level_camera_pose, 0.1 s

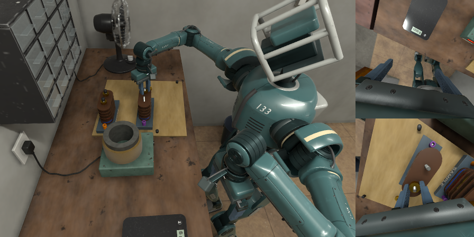R -112 704 847, 0 100 1, -72 0 -69, 26. L 158 569 274, 0 100 1, -30 -1 95, 110. Base. Camera 1747, 5 72 69, 100 -6 0
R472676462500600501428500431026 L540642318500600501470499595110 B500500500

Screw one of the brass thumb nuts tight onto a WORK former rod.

R472676462499600500404499471000
